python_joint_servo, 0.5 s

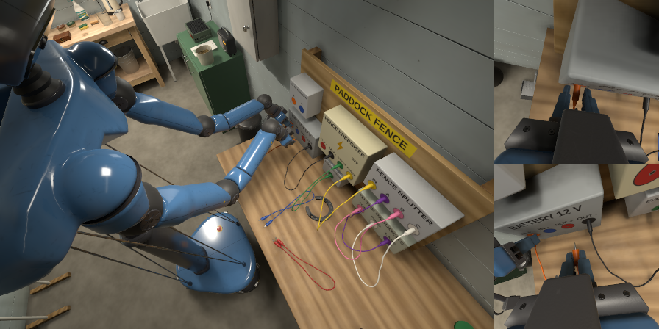R joints -31 29 72 -8 -70 34, 646 86 153, 51 15 -85, 0 -98 -17, 11. L joints 6 30 58 14 -60 -8, 721 240 87, 50 -15 -85, 0 -98 17, 25. Torso joints 803. Base. Camera 278 -511 1024, 12 55 -83, 90 -42 -15
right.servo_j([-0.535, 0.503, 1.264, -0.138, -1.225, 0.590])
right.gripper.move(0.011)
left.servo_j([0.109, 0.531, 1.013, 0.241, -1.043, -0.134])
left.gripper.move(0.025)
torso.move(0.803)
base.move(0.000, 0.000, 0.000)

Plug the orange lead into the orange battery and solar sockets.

right.servo_j([-0.535, 0.503, 1.265, -0.138, -1.225, 0.590])
right.gripper.move(0.000)
left.servo_j([0.112, 0.511, 1.067, 0.240, -1.068, -0.130])
left.gripper.move(0.030)
